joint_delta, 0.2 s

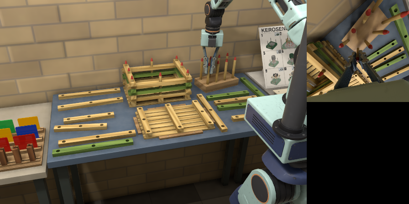R joints -12 49 -5 84 6 47 24, 598 79 115, 1 0 -100, -34 -94 0, 10. Torso joints 399. Base. Camera -641 627 726, 84 -19 -51, -22 -97 -1

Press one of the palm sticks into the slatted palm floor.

R499484499501499515501490
